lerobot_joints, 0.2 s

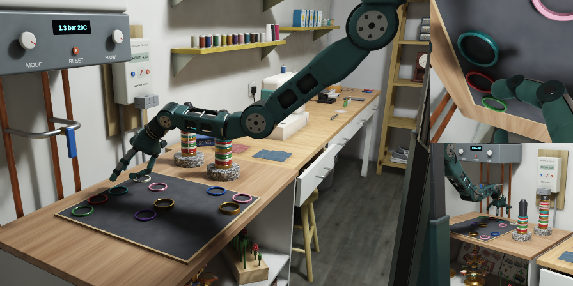R joints 8 40 54 -16 -46 -126, 723 -70 69, 38 23 -89, -67 74 -10, 95, tips 0 -81 152, -2 -1 144, -73 42 153. Torso joints 684. Base. Camera 224 960 523, 21 -93 -30, -98 -22 0
{"j1.pos": 7.9, "j2.pos": 40.4, "j3.pos": 54.5, "j4.pos": -16.0, "j5.pos": -45.5, "j6.pos": -125.5, "grip.pos": 64, "thumb_x.pos": 0.0, "thumb_y.pos": -80.5, "thumb_z.pos": 152.0, "index_x.pos": -2.1, "index_y.pos": -1.2, "index_z.pos": 143.5, "middle_x.pos": -72.8, "middle_y.pos": 42.0, "middle_z.pos": 152.6, "t1.pos": 683.7, "forward.pos": 0.0, "left.pos": 0.0, "turn_left.pos": 0.0}

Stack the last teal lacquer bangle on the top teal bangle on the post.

{"j1.pos": 7.9, "j2.pos": 40.5, "j3.pos": 55.2, "j4.pos": -15.8, "j5.pos": -46.3, "j6.pos": -125.8, "grip.pos": 64, "thumb_x.pos": 0.0, "thumb_y.pos": -80.6, "thumb_z.pos": 152.0, "index_x.pos": -2.3, "index_y.pos": -0.7, "index_z.pos": 143.5, "middle_x.pos": -72.7, "middle_y.pos": 42.0, "middle_z.pos": 152.6, "t1.pos": 670.8, "forward.pos": -0.1, "left.pos": 0.0, "turn_left.pos": 0.0}
